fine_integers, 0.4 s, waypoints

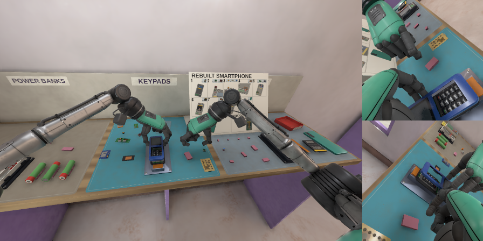R 498 -223 51, 1 0 -100, 16 99 0, 31, tips 16 15 107, 16 79 107, 6 44 74, -10 40 66, -22 39 59. L 555 -81 52, 0 -1 -100, 15 99 -1, 47, tips 14 -14 124, 23 -76 125, 6 -76 125, -10 -43 56, -22 -42 51. Base. Camera 169 -31 414, 78 -29 -55, -32 -95 6
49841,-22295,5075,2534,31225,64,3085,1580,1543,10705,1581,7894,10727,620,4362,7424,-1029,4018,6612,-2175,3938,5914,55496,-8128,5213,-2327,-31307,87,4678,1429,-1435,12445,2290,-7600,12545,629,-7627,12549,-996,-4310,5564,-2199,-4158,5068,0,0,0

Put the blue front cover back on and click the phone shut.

49806,-22179,5132,2489,31232,35,3054,1571,1528,10697,1576,7898,10721,621,4363,7434,-1034,4009,6613,-2077,3939,5834,55562,-8361,4769,-2347,-31337,126,3129,1613,-3469,12139,2196,-6627,12372,695,-6715,12332,-1008,-4335,5555,-2168,-4156,5061,3,-2,-1
